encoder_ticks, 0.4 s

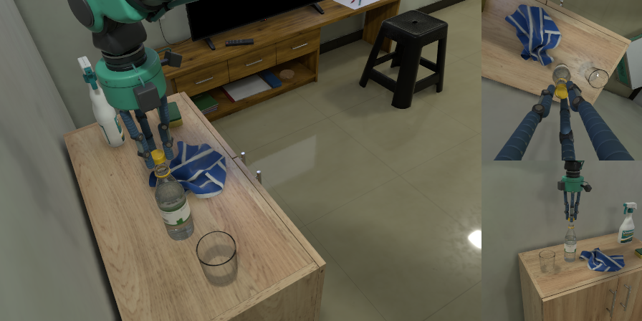R joints -68 45 16 49 0 70 -131, 384 883 1050, 0 0 -100, 33 -95 0, 30. Torso joints 143. Camera -75 538 1532, 68 26 -69, 28 -96 -8
1272,2562,2227,2610,2046,2839,560,30,143

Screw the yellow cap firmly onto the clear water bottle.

1272,2563,2228,2610,2045,2837,553,0,143
